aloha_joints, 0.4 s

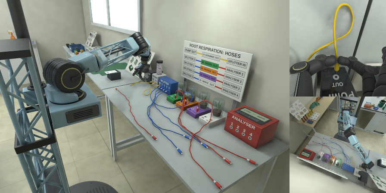R joints -18 79 51 50 -48 59 -40, 794 590 48, 2 20 -98, -9 98 20, 1, tips 0 -15 159, 30 115 164, 0 9 161, -30 115 165. Torso joints 607. Base. Camera -23 -838 659, 46 78 -43, 86 -51 0
[-0.309, 1.385, 0.884, 0.875, -0.838, 1.021, -0.707, 0.00, 0.000, -0.015, 0.159, 0.030, 0.115, 0.164, 0.000, 0.009, 0.161, -0.030, 0.115, 0.165, 0.607, 0.000, 0.000, 0.000]

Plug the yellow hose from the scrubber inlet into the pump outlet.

[-0.317, 1.394, 0.887, 0.833, -0.831, 1.044, -0.731, 0.00, 0.000, -0.011, 0.156, 0.030, 0.115, 0.165, 0.000, 0.002, 0.157, -0.030, 0.115, 0.165, 0.607, 0.000, 0.000, 0.000]
